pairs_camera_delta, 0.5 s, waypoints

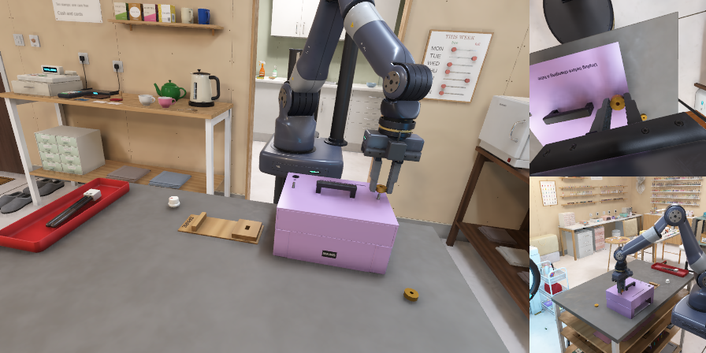R 261 22 666, -7 92 39, 99 11 -10, 24. Base. Camera 1290, 6 -92 -39

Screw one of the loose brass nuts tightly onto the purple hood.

position x=+0 y=+5 z=+1 rotation rx=-0.1 ry=+0.8 rz=+0.3 grip=-6 | base forward=+0 left=+0 turn_left=+0.0
